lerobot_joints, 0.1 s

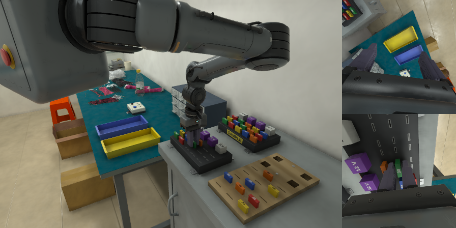R joints 77 36 -109 105 -66 -17 92, 399 -173 61, 0 0 -100, -91 42 0, 18. L joints 149 41 -121 138 -65 37 -152, 320 184 416, 0 0 -100, -42 91 0, 94. Torso joints 723. Base. Camera -226 -577 550, 69 57 -44, 62 -78 -3
{"right_j1.pos": 76.8, "right_j2.pos": 36.0, "right_j3.pos": -109.1, "right_j4.pos": 104.8, "right_j5.pos": -66.4, "right_j6.pos": -17.0, "right_j7.pos": 92.0, "right_grip.pos": 19, "left_j1.pos": 149.2, "left_j2.pos": 41.2, "left_j3.pos": -121.0, "left_j4.pos": 138.5, "left_j5.pos": -65.1, "left_j6.pos": 36.5, "left_j7.pos": -151.7, "left_grip.pos": 100, "t1.pos": 723.2, "forward.pos": 0.0, "left.pos": 0.0, "turn_left.pos": 0.0}

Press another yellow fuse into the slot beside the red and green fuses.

{"right_j1.pos": 77.4, "right_j2.pos": 36.3, "right_j3.pos": -108.7, "right_j4.pos": 105.4, "right_j5.pos": -67.1, "right_j6.pos": -16.6, "right_j7.pos": 92.4, "right_grip.pos": 26, "left_j1.pos": 149.2, "left_j2.pos": 41.2, "left_j3.pos": -121.0, "left_j4.pos": 138.5, "left_j5.pos": -65.1, "left_j6.pos": 36.5, "left_j7.pos": -151.7, "left_grip.pos": 100, "t1.pos": 723.2, "forward.pos": 0.0, "left.pos": 0.1, "turn_left.pos": 0.0}
